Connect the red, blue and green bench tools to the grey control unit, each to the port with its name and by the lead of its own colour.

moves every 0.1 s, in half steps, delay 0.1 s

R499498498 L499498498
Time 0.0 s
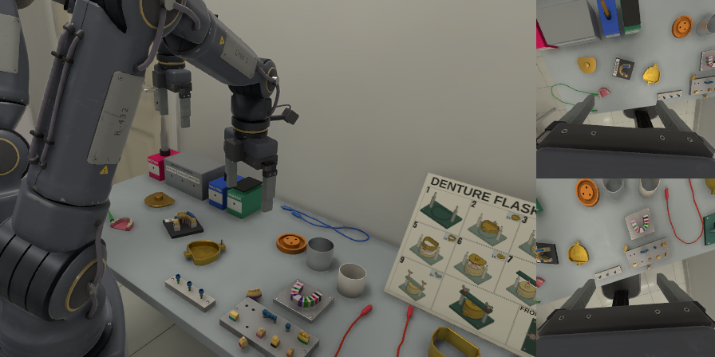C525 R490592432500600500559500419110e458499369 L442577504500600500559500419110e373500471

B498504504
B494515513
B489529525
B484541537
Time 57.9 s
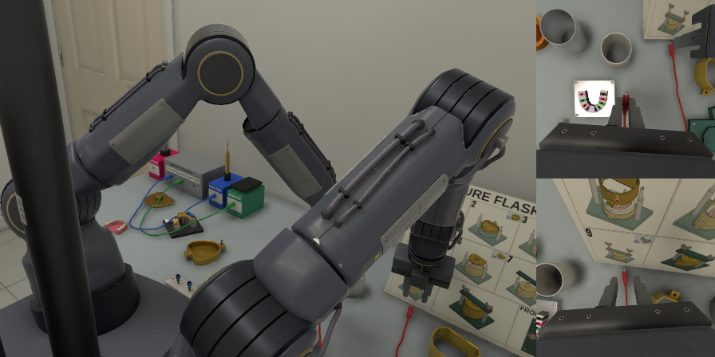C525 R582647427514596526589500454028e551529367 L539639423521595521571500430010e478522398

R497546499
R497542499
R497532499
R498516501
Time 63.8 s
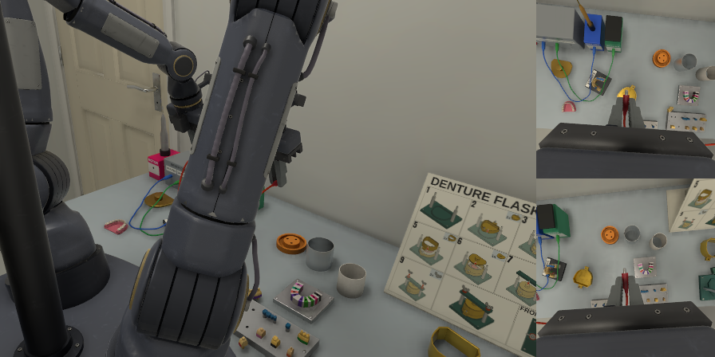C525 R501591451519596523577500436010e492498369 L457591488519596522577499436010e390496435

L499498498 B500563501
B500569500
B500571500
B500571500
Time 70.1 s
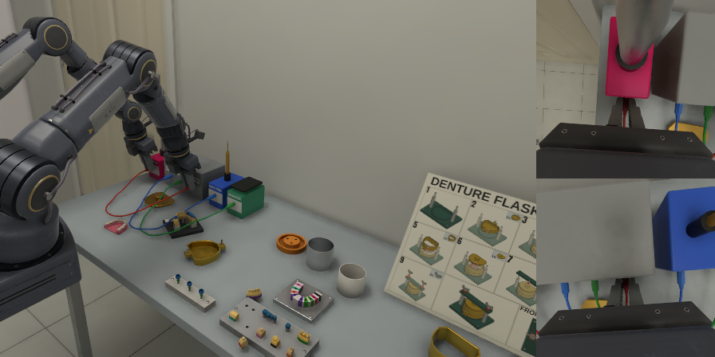C525 R442648554518596522577500436010e424541483 L403648587518596522577500436010e357534536

R509498507504502499500 L507498508505500496500
R505498502 L503498501501500497500
R501498497502502499500 L499498496
R500498496 L499498496502500499500
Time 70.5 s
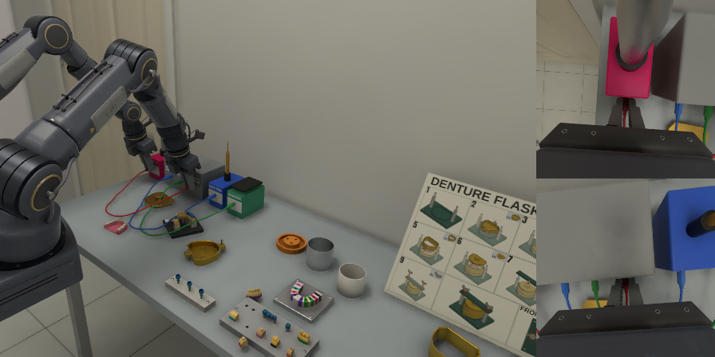C525 R442648554518596522577500436010e424539483 L403648587519596522577500436010e357532536

hold
hold
R501498497499500498510 L499498496500500500510
hold
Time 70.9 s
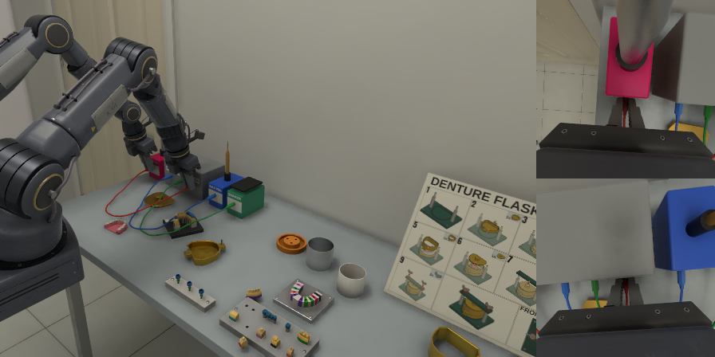C525 R442648554518596523577501436010e423539483 L403648587519595523577500436010e357532536

hold
hold
hold
hold
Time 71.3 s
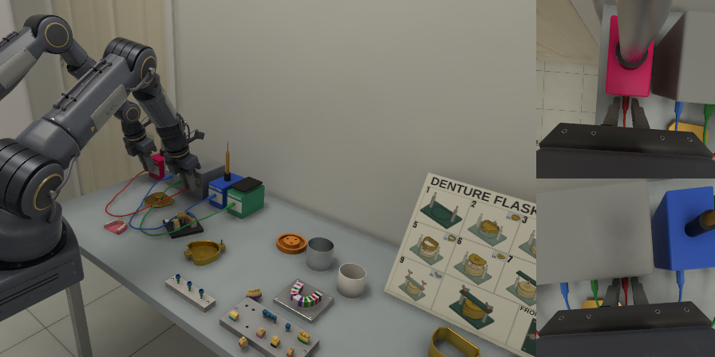C525 R442648553519596522577500436020e423539483 L402648586519595523577500436020e357532535

hold
R499494498
R499486498
R499466496 L499496498
R497448493 L499494498
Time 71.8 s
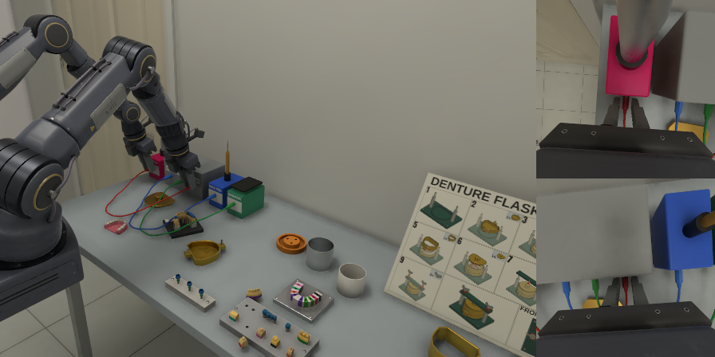C525 R442646553519596522577500436020e423538483 L402648586519595523577500436020e357532535

R489430478 L499482498
R481422458e499436453 L499468498
R471418432 L495448493
R460420410 L487432488
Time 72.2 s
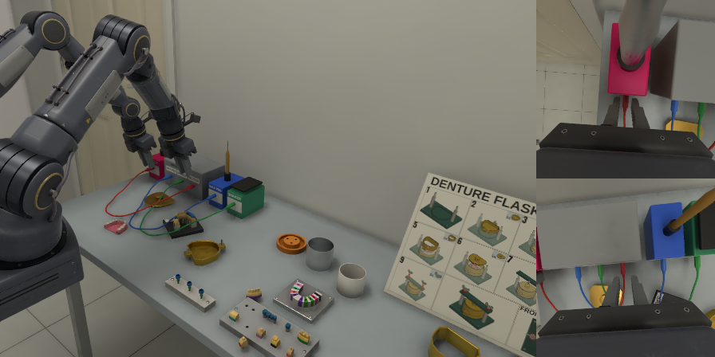C525 R440631547519596522577500436020e422527475 L402644586519595523577500436020e355530534

R457428407 L467422477
R461438419 L449418464
R473460444 L434418453
R488480470 L427428447
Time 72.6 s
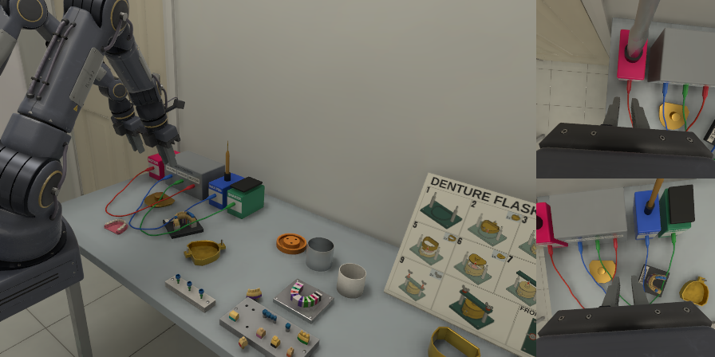C525 R431616529519595523577500436020e417508457 L392625579519595523577500436020e343513525

L431442450
R499496496 L440460457
L458478471
L479492485
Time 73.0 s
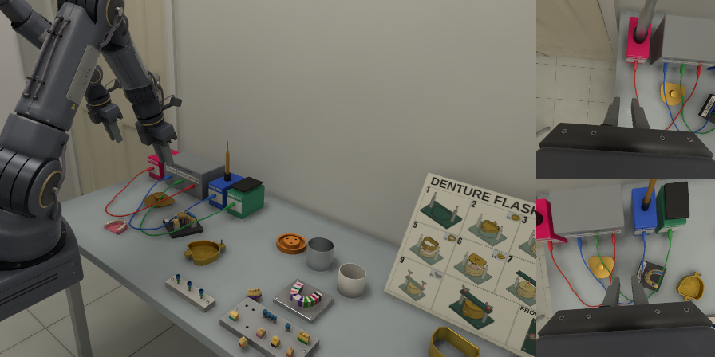C525 R431616527519596522577500436020e417508455 L381616571520595523577500436020e332505518

L493498492
hold
R499500498
hold
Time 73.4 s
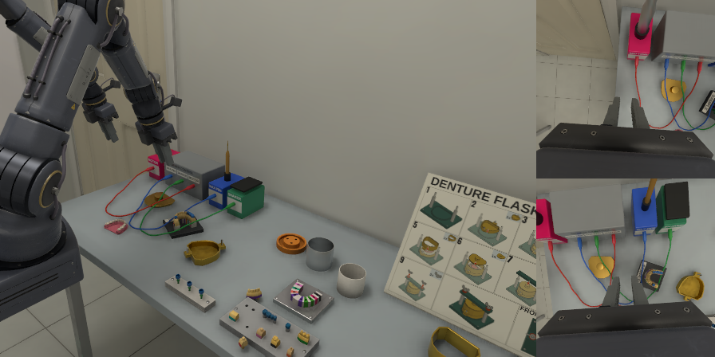C525 R431616527519596522577500436020e417508455 L379616570519595523577500436020e330503516

hold
hold
hold
hold
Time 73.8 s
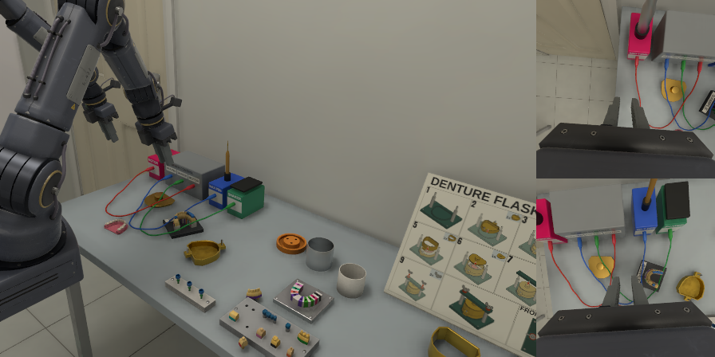C525 R430616527519596522577500436020e417508456 L379616570519595523577500436020e330503516

hold
hold
hold
hold
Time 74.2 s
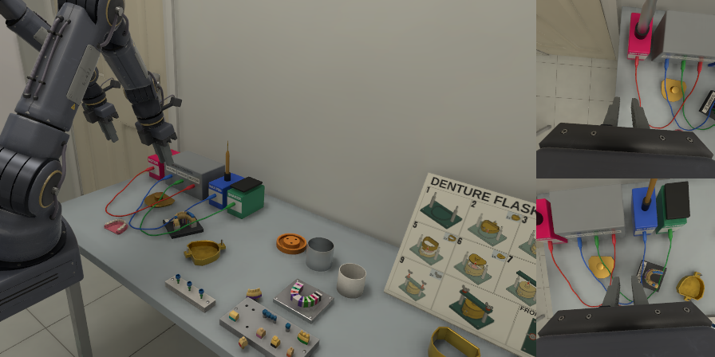C525 R430616527519596522577500436020e417508456 L379616570519595523577500436020e330503516

done
